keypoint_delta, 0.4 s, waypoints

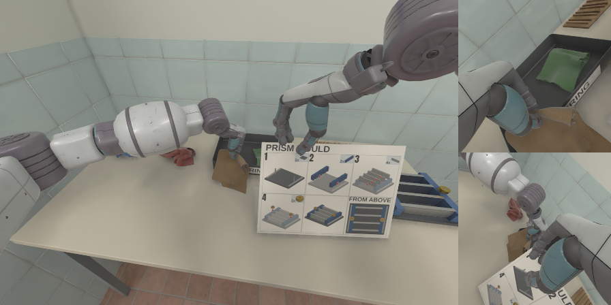R 148 248 331, 0 100 0, -55 0 84, 25, tips 21 35 153, 29 81 155, 6 81 155. L 27 488 572, 0 100 -1, -50 -1 -86, 0, tips 20 -44 153, 26 -62 154, 9 -56 79. Base. Head 6 40. Camera 589, 0 64 77, 100 0 0

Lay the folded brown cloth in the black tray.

R500500500502500496497500504t500500500i500500500m500500501 L512526603503501497494500510t504472489i504527487m500500500 B500500500
